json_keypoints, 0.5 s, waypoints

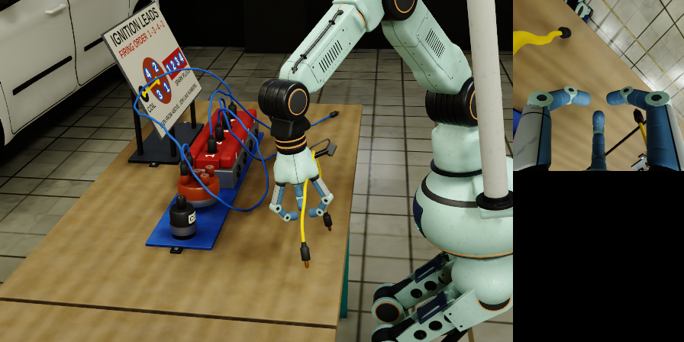R 294 420 104, -14 -3 -99, -20 98 0, 26, tips 0 -21 132, 18 11 133, -18 11 132. Base. Camera 155 1640 770, 17 -89 -42, -98 -17 -3
{"arm": {"points": [310.9, 423.9, 223.1, 298.7, 397.9, 104.3, 289.5, 443.1, 104.3], "thumb": [0.0, -20.8, 132.3], "index": [18.3, 10.7, 132.5], "middle": [-18.3, 10.8, 132.3]}, "base": [0.0, 0.0, 0.000]}

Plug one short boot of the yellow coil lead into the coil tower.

{"arm": {"points": [337.7, 436.0, 196.5, 345.8, 414.6, 76.4, 332.0, 458.8, 76.5], "index": [18.2, 10.6, 132.4], "middle": [-18.7, 10.5, 132.0]}}
